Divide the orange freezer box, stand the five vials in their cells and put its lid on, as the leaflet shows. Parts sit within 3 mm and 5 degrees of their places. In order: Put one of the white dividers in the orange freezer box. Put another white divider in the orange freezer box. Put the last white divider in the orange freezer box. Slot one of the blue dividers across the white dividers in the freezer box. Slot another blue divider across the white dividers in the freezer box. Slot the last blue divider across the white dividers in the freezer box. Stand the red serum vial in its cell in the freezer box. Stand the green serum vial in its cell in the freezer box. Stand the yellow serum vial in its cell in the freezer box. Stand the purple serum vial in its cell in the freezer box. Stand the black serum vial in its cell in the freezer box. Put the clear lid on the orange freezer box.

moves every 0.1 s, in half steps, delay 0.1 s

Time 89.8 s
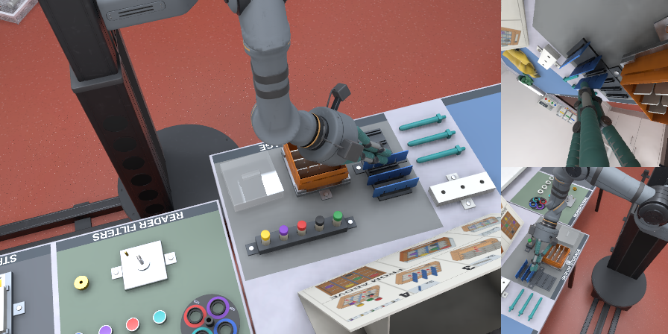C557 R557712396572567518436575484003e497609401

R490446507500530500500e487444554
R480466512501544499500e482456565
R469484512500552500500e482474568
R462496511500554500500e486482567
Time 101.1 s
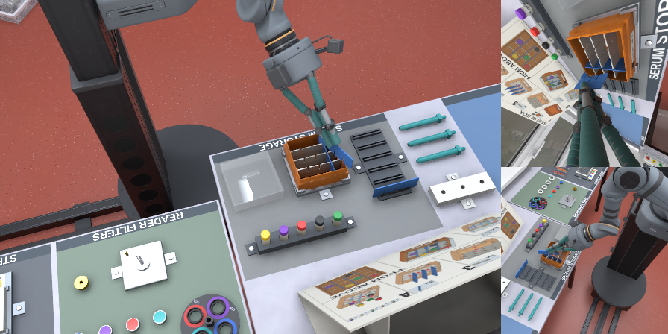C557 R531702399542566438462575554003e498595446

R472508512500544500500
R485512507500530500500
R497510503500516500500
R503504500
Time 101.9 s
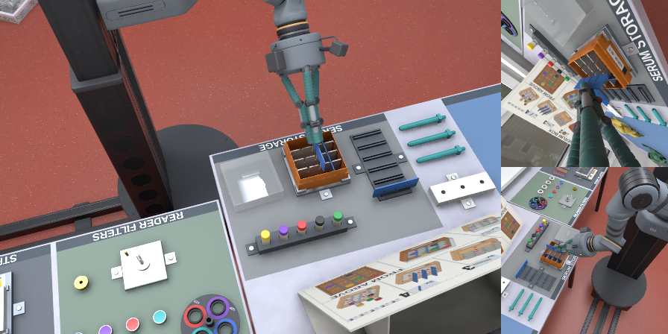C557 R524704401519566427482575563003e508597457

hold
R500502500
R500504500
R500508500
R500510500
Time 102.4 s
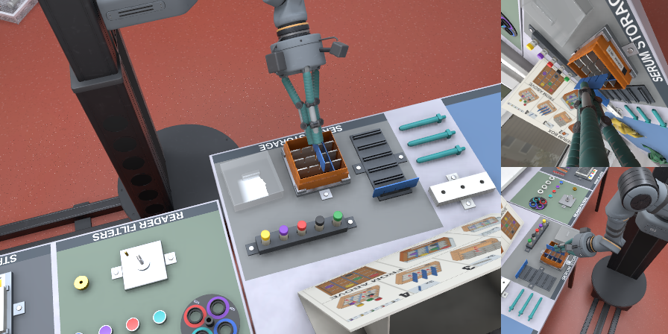C557 R524705401519566427482575563003e508597457

R500510500
R500512500
R500512500
R500512500
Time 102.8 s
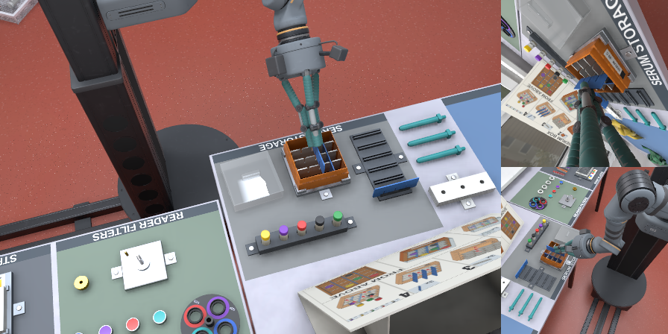C557 R524707401519566427482575563003e509599456

R500512500
R500512500
R500510500
R500510500
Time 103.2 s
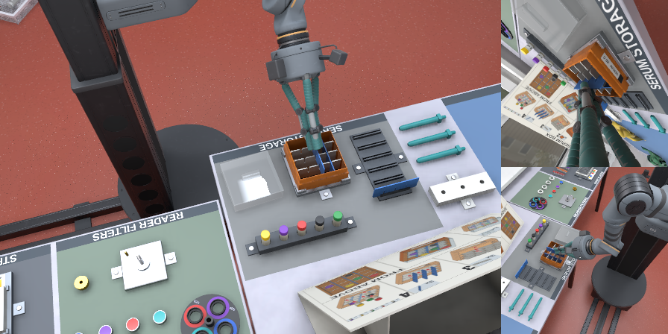C557 R524710401519566427482575563003e509602455

R500512500
R500512500
R500510500
R500510500
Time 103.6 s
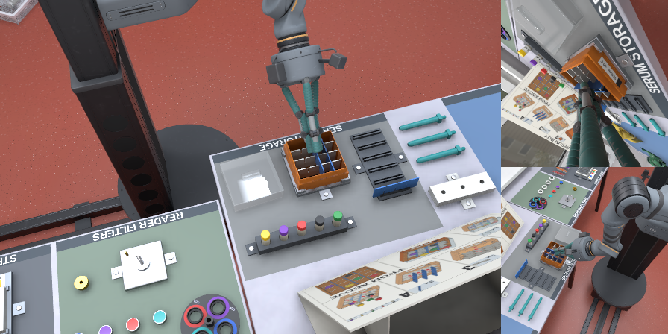C557 R524712401519566427482575563003e510604455

R500512500500500500510
R500510500500500500507
hold
hold
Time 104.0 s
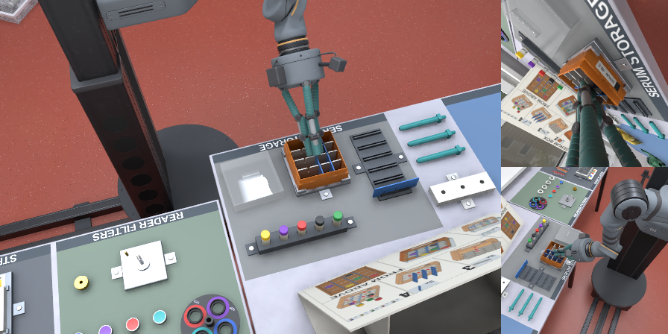C557 R524714401519566427482575563009e510607454

hold
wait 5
R497476506
R499454507500494500505
R510454498500474500500
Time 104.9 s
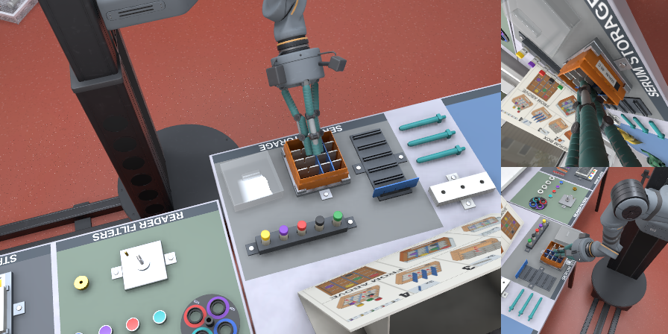C557 R524713402519566427482575563009e510605455

R521470484500454500500
R529488472500444500500
R536498468501440499500
R539502468500438497500
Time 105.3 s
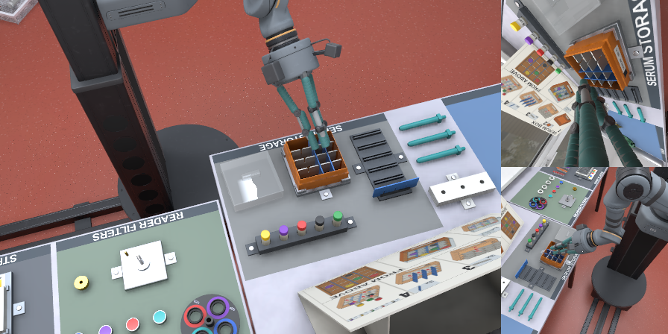C557 R527706399538566435465575556014e499598447

R537502467500438497500
R535502467501438499500
R536502465501438499500
R536502465501438499500
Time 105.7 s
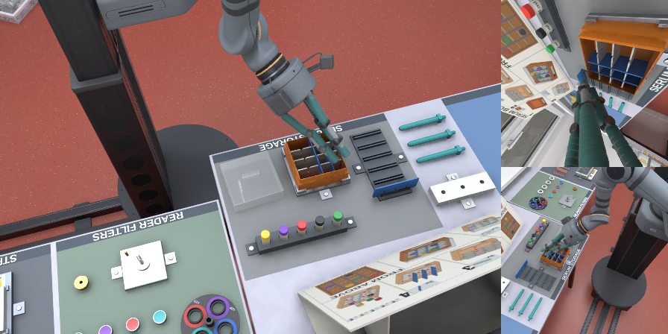C557 R536706392562566457445576536014e488599430

R535502467501438499500
R535504464501438499500
R535504464501440499500
R533504465501444499500
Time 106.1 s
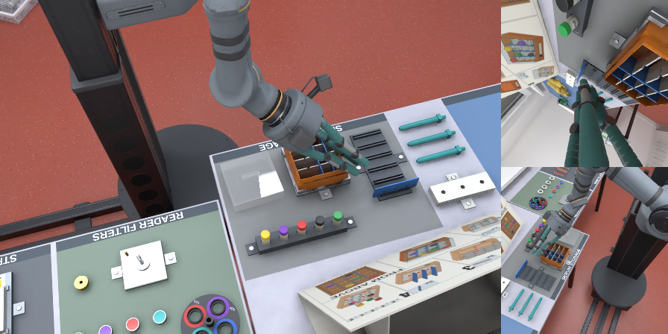C557 R544706385575566489435576509014e486602411

R530502471499450499500
R519502480499464499500
R510500490500480500500
R506500497
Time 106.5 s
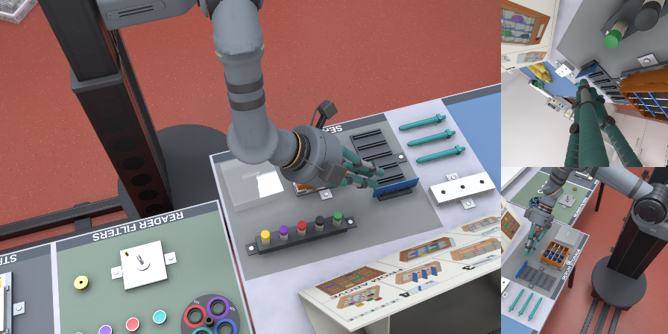C557 R550707379574565516436576486014e489608396

R504500498499498499500
R500500500
hold
R503500500
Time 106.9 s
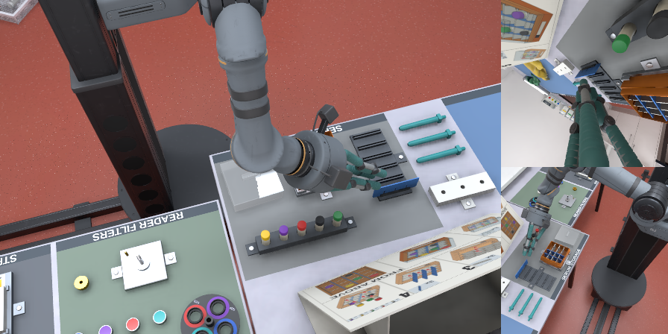C557 R550707379573565519437576483014e490609395

R517508505
R531518508
R540528510
R538530509
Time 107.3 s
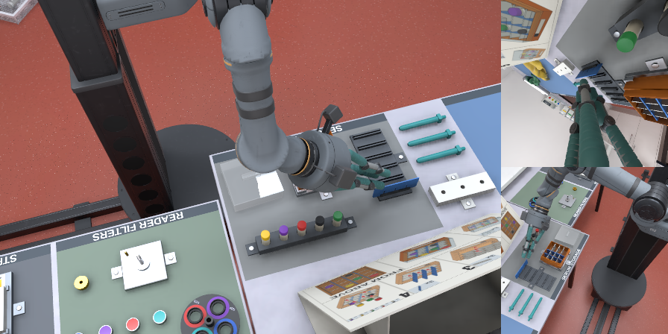C557 R554709380573565519437576483014e492610395

R530528509
R518522504
R511520503
R508518500
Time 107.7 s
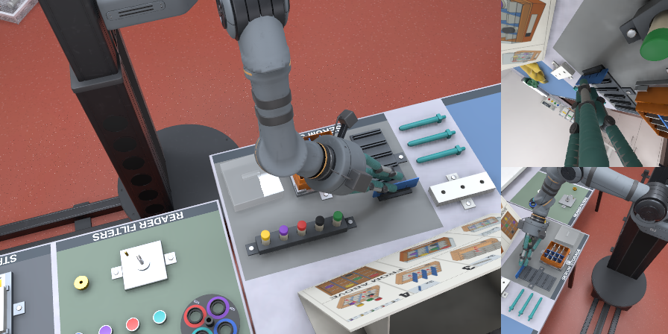C557 R560715381573565519437576483014e497616396

hold
hold
R500500500
R499500501500500500486
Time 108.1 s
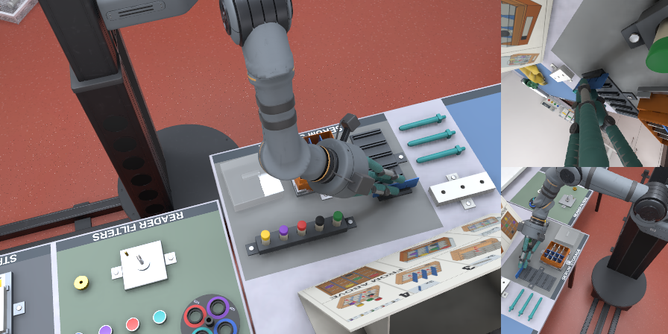C557 R561717381574565519437576483014e497618396

hold
R500500500
hold
hold
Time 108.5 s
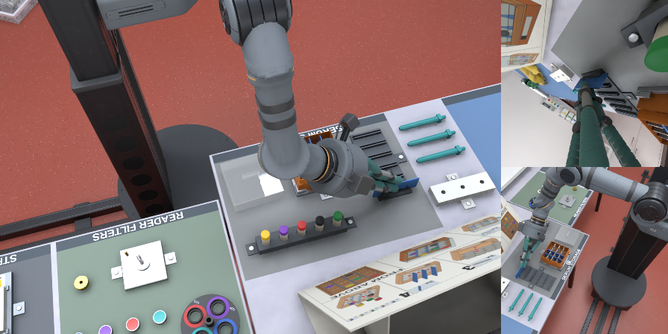C557 R561717381574565519437576483004e497618396

hold
hold
hold
R500484500
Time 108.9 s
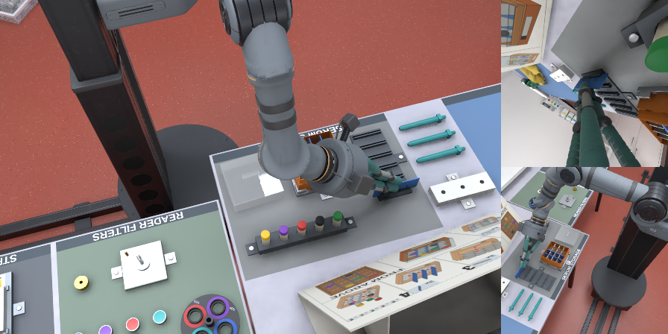C557 R561717381573565519437576483003e497618396

R500464500500502500500
R499440501500506500500e496446521
R496430504500512500500e494438533
R480444512500528500500
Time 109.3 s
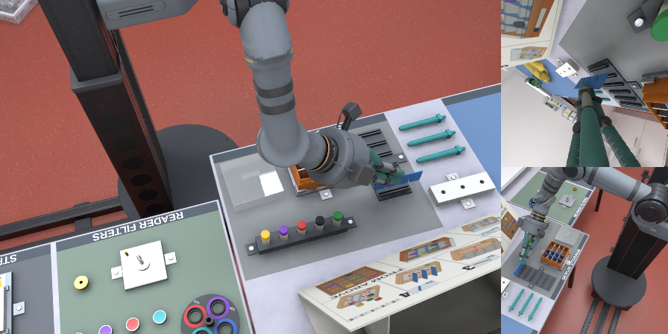C557 R561708381574565516437576485003e497611398

R462468519501544499500
R448488525501552499500
R444498527500554500500
R443502525501554501500
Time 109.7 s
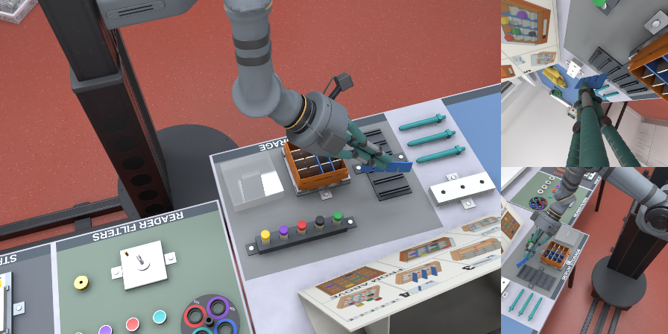C557 R552701385576564491436577506003e492599410

R443504525501554501500
R444504524501554501500
R445502522500556503500e502492582
R445502522500556503500
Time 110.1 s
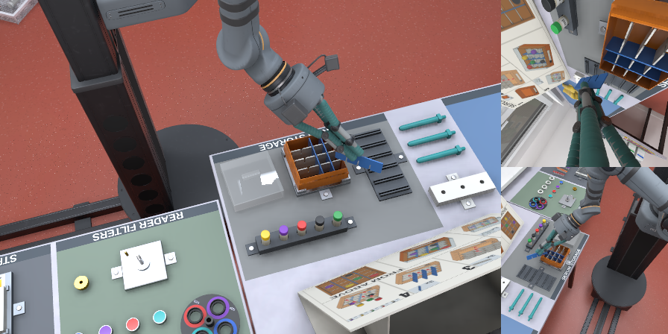C557 R540702391567565463444576532003e488596425

R445502522499556501500
R448502520499556501500
R448502520500556500500
R448502520499556501500
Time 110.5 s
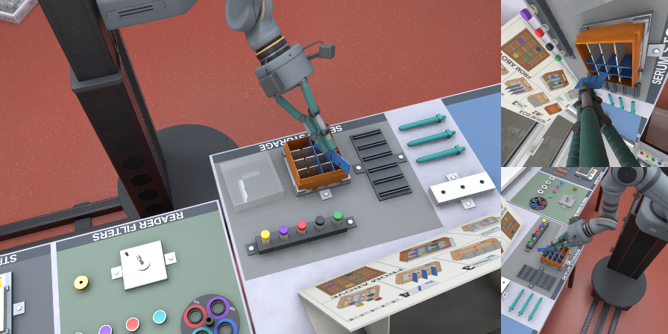C557 R528702396546565440460576552003e492595441

R451502519499554501500
R464508515499544501500
R480514509500530500500
R493510502500516500500
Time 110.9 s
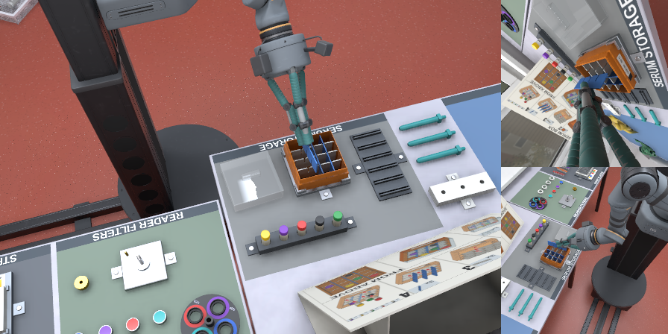C557 R518703400523565428480576562003e500596452

R500504500
hold
hold
hold
hold
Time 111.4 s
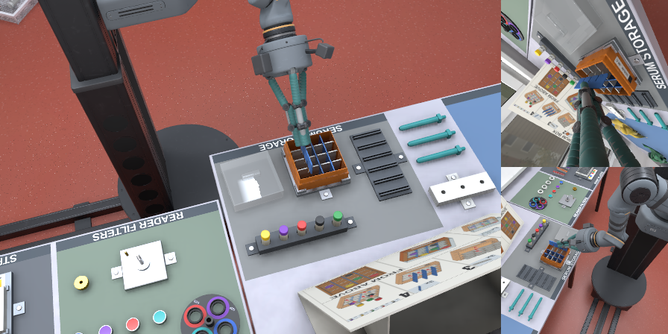C557 R517704400520565427482576563003e503597454

R503500500
hold
R501500499
R501500499
hold
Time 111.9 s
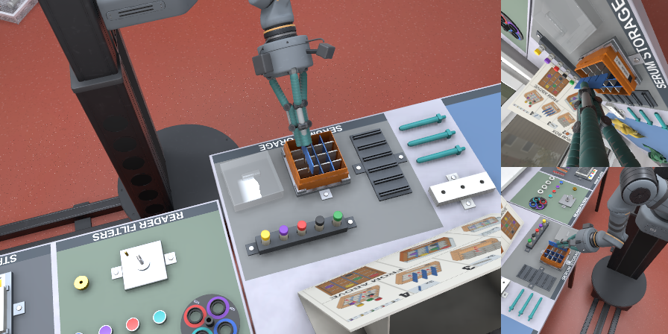C557 R518704400520565427482576563003e503597454

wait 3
R500502500
R500506500500502500500
R500510500
R500512500
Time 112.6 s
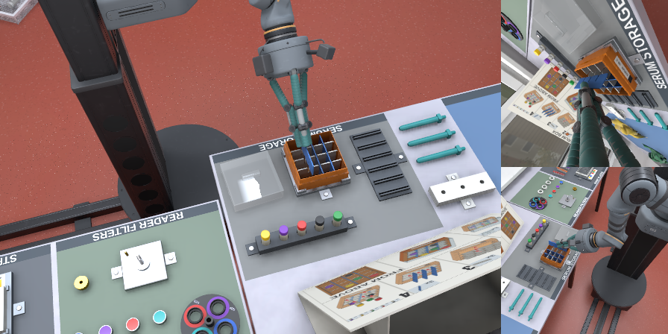C557 R518705400519565427483576563003e503598454

R500512500
R500512500
R500510500
R500512500
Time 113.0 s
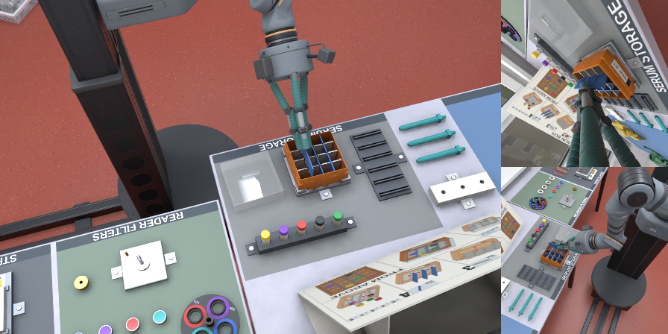C557 R518707400519565427483576563003e504600454

R500512500
R500512500
R500510500
R500512500
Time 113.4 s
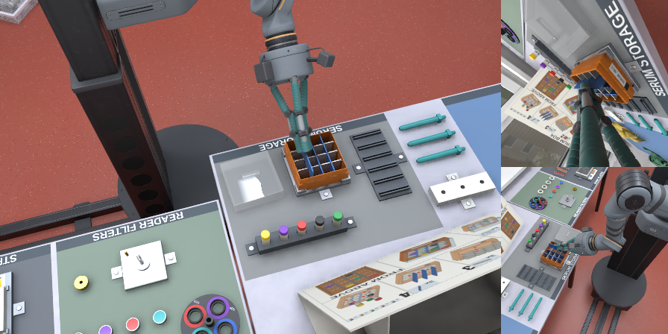C557 R518710400519565426483576563003e504603453

R500512500
R500512500
R500512500
R500512500
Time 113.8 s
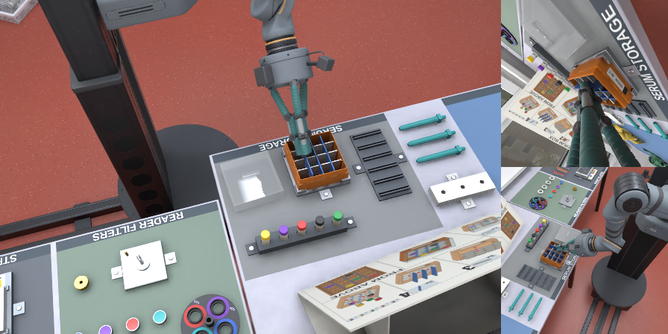C557 R518712400519565426483576563003e505605452

R500508500500500500510
R500504500500500500507
hold
hold
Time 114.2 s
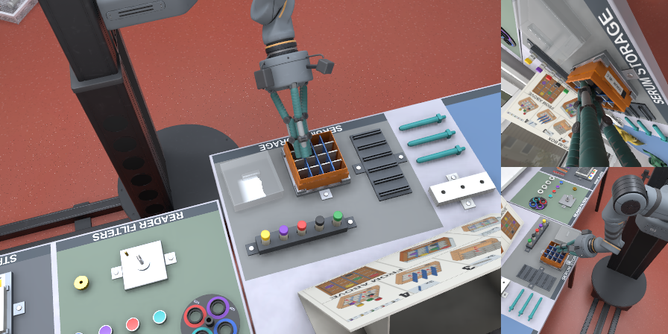C557 R518714400519565426483576563009e505607452

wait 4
R499500501
hold
hold
hold
R499480504
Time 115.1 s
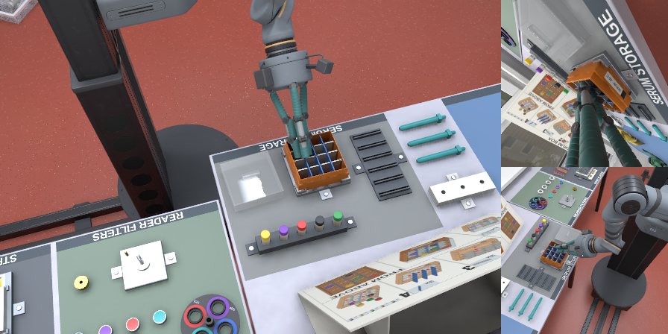C557 R518714400519565426483576563009e505607452

R496458504500496500521
R491446495499484499500
R488450480499468499500
R486470459497456497500
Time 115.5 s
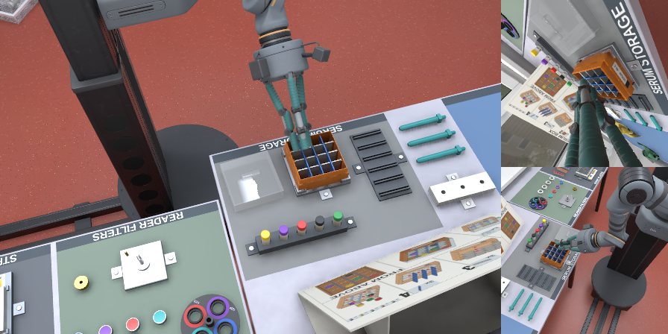C557 R517706400525564428478576561018e501600452

R482492444498448496500
R482502438498444496500
R482500438498442496500
R479500438497442494500
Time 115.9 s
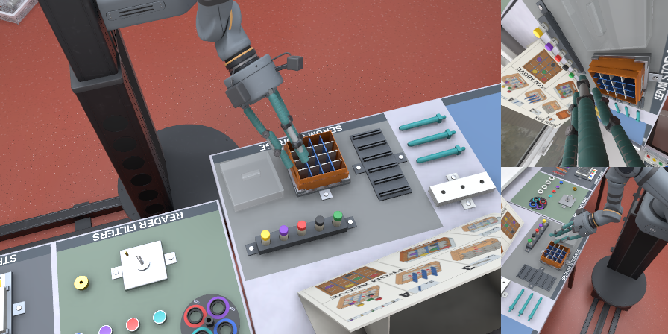C557 R514703388551563441459578548030e478598436

R476502438498444496500
R477504437498444496500
R477504437498444496500e446522377
R477506437498444496500e452526362
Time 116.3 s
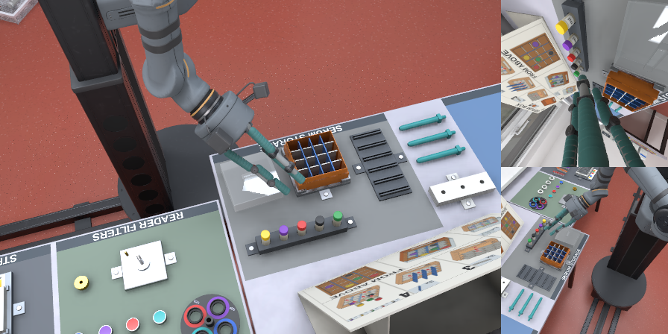C557 R510703375572560466446580526030e462602420

R476504433498444496500e463534376
R475504437500446497500e475544402
R482502449497454497500
R488502463497468497500
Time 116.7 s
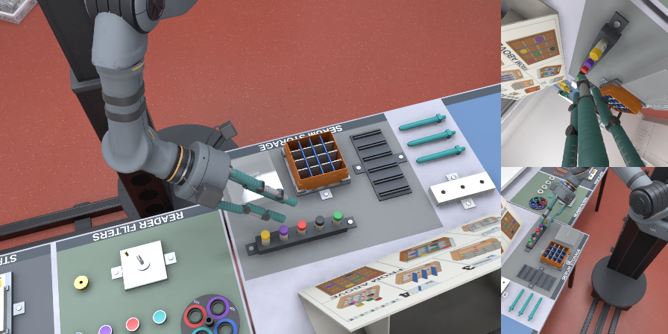C557 R505704362581558497442581503030e454609394

R494502478499482499500
R498500490
R500500497
hold
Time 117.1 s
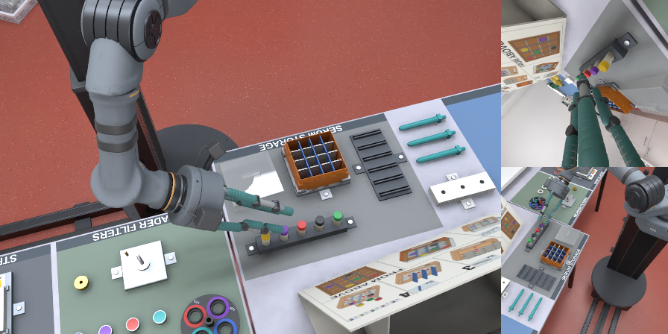C557 R504704358581558507443582495030e452614386

R500500500500500500500
hold
hold
R516506501
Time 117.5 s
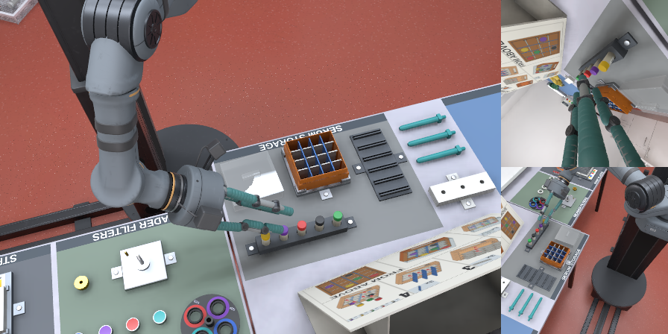C557 R504704358581558507443582495030e452614386

R531512502
R541518503
R540520502
R528522502
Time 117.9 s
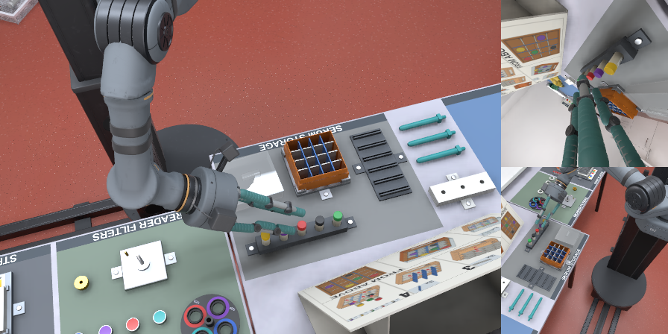C557 R511707358581558507443582495030e456616386

R517522502
R507520501
R504518501
R501510499
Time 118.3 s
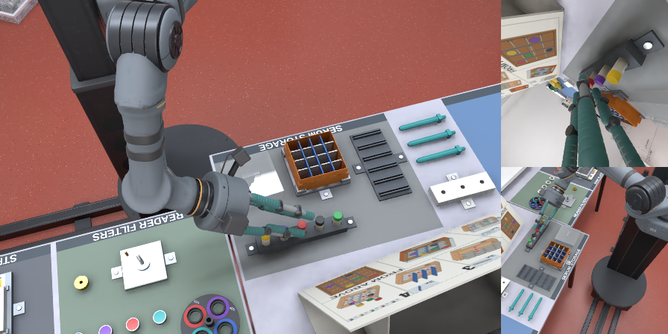C557 R514712359582558507443582495030e459619385

R500504500
hold
R500500500500500500488
hold
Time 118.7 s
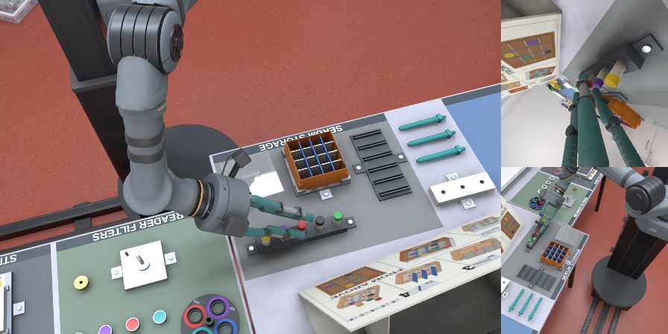C557 R514713359581558507443582495030e459620385

hold
hold
hold
hold
R500484500
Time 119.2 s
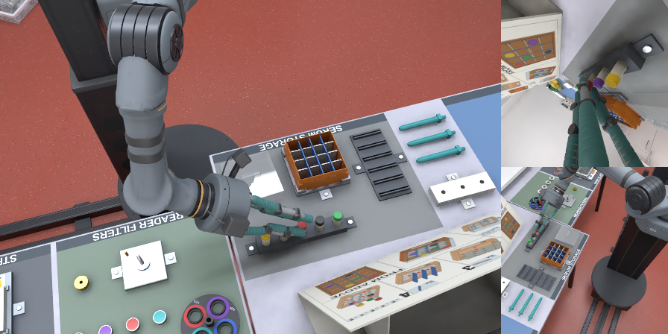C557 R514713358581558507443582495021e459620385

R500462500
R500438500
R504424507e509436525
R518436531e518440536
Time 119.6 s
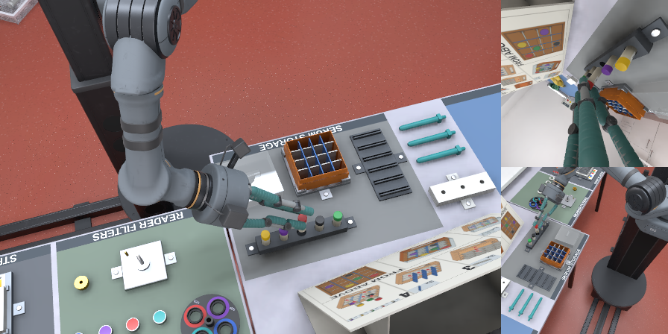C557 R514705358581558506443582495021e459614386

R535458561e528454546
R548482580499498499500e534466549
R551498585
R551502585
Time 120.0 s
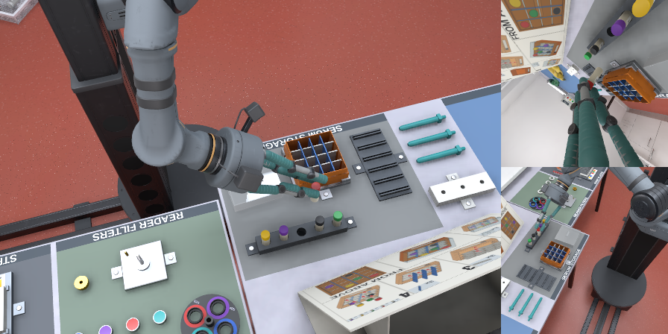C557 R522696372581558506443582494021e465603396

R550502584
R546506577
R538510564
R522518538
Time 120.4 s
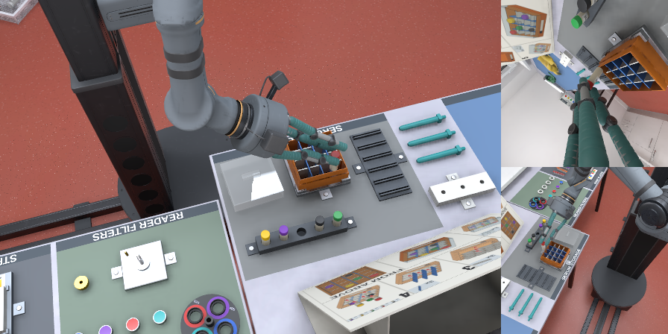C557 R532697389582558506443582494021e472599405

R509522517
R500516503
R500506500
hold
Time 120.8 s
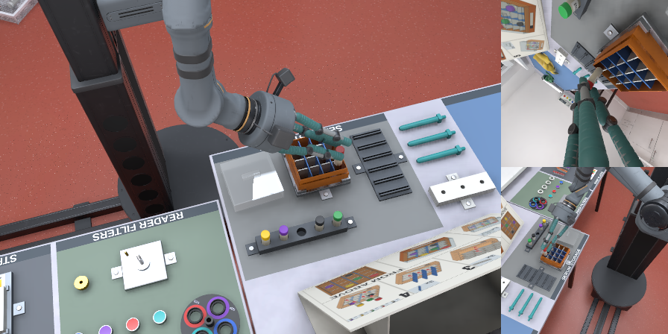C557 R534700392582558506443582494021e474601406

hold
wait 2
R500502500
R501504499
R501508499
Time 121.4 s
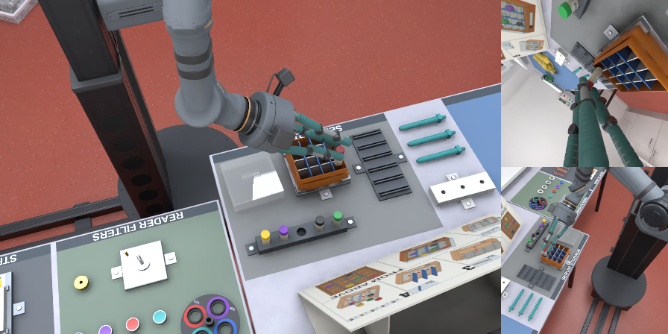C557 R534700392582558506443582494021e474602406

R500510500
R499510499
R499510499
R500512500
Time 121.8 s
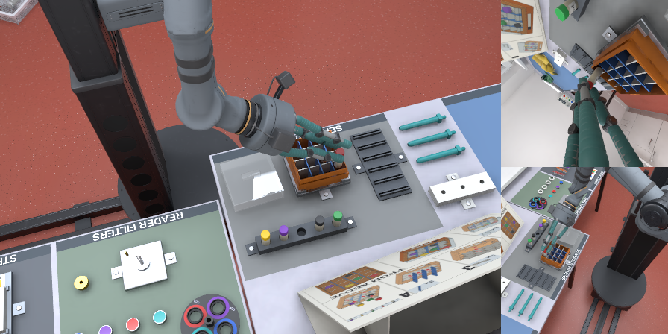C557 R534702392582558506443582494021e474603405

R500512500
R500512500
R500512500
R500512500
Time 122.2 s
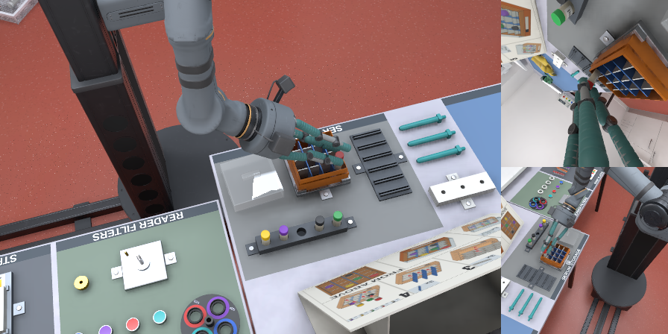C557 R534705392582558506443582494021e474606404

R500510500
R500510500
R500512500
R500512500
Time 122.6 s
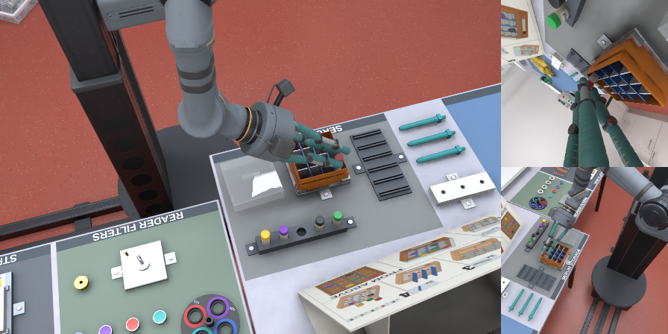C557 R534707392582558507443582494021e474608403

R500512500
R500512500500500500506
hold
hold
